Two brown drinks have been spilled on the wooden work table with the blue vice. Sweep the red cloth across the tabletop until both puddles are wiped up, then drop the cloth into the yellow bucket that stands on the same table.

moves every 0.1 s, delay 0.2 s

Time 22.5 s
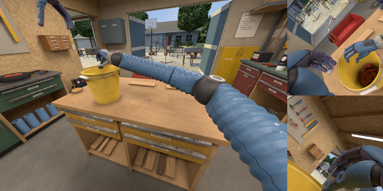C529 R418533436442558557459419541041t515513644i523569642m506569642r490570638e562544332 L397480394500600500468500405116t515527639i523389642m506389642r489388637e338493282

R501485498t500492499i500508500m500509500r500508500
R503477494t500490499i500510500m500510500r500510500
R505470489t500488498i500511500m500511500r500511500
R511467481t500488498i500511500m500511500r500511500e510472494
R516468472t500489498i500511500m500511500r500511500e520469492
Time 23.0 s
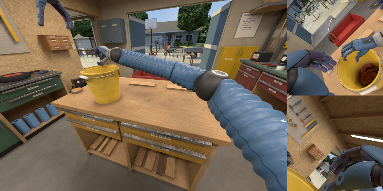C529 R419524434442558557459419541063t515503643i523581642m506581642r489581637e564536331 L397480393500600500468500405116t515527639i523389642m506389642r489388637e338493282

R522474465t500489501i500511500m500511500r500511500e529477492
R523481460t500488499i500511500m500510500r500511500e533478490
R523485459t500489499i500511500m500510500r500510500e532481490
R523487459t500488497i500510500m500511500r500510500e530487491
R521489462t500489498i500510500m500511500r500510500e526498494
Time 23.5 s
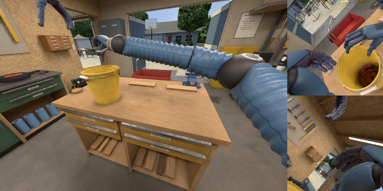C529 R430512416442557558459418541099t515485642i523599642m506598642r489599638e582524326 L397480394500600500468500405116t515527639i523389642m506389642r489388637e337493282

R519490466t500491497i500509500m500509500r500509500e522501495
R516493473
R512493480
R507495488
R502497494
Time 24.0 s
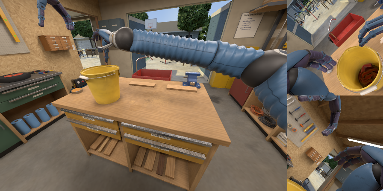C529 R439508401442558558459418541116t515473639i523611642m506610642r489611638e595523323 L396480394500600500468500405116t515527639i523389642m506389642r489388637e337493283

L500498498
hold
hold
hold
hold
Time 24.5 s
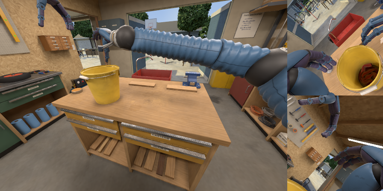C529 R440508400442558557459419541116t515473638i523611642m506610642r489611638e596522322 L396480394500600500468500405116t515527639i523389642m506389642r489388637e337493283

hold
hold
hold
hold
hold
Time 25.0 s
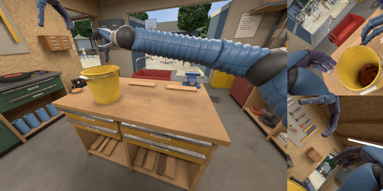C529 R440508400442558557459419541116t515473638i523611642m506610642r489611638e596522322 L396480394500600500468500405116t515527639i523389642m506389642r489388637e337493283

hold
hold
hold
hold
hold
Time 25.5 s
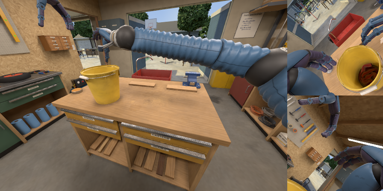C529 R440508400442558557459419541116t515473638i523611642m506610642r489611638e596522322 L396480394500600500468500405116t515527639i523389642m506389642r489388637e337493283

hold
hold
hold
hold
hold
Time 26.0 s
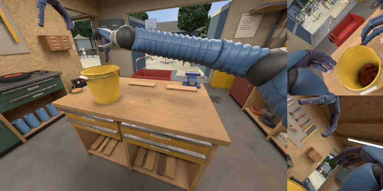C529 R440508400442558557459419541116t515473638i523611642m506610642r489611638e596522322 L396480394500600500468500405116t515527639i523389642m506389642r489388637e337493283

hold
hold
hold
hold
hold
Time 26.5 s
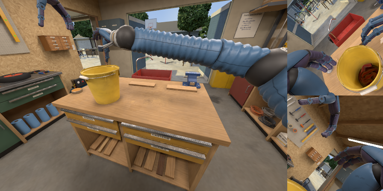C529 R440508400442558557459419541116t515473638i523611642m506610642r489611638e596522322 L396480394500600500468500405116t515527639i523389642m506389642r489388637e337493283

hold
hold
hold
hold
hold
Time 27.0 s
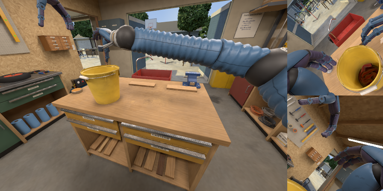C529 R440508400442558557459419541116t515473638i523611642m506610642r489611638e596522322 L396480394500600500468500405116t515527639i523389642m506389642r489388637e337493283

hold
hold
hold
hold
hold
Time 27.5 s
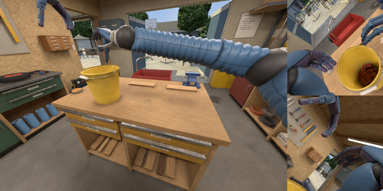C529 R440508400442558557459419541116t515473638i523611642m506610642r489611638e596522322 L396480394500600500468500405116t515527639i523389642m506389642r489388637e337493283

hold
hold
hold
hold
hold
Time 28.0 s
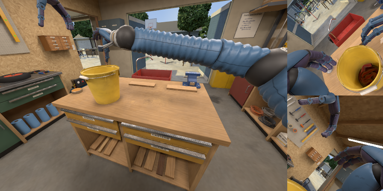C529 R440508400442558557459419541116t515473638i523611642m506610642r489611638e596522322 L396480394500600500468500405116t515527639i523389642m506389642r489388637e337493283

hold
hold
hold
hold
hold
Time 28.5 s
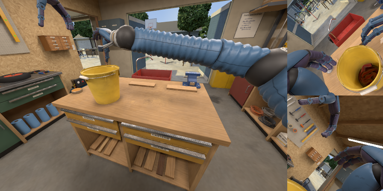C529 R440508400442558557459419541116t515473638i523611642m506610642r489611638e596522322 L396480394500600500468500405116t515527639i523389642m506389642r489388637e337493283

done
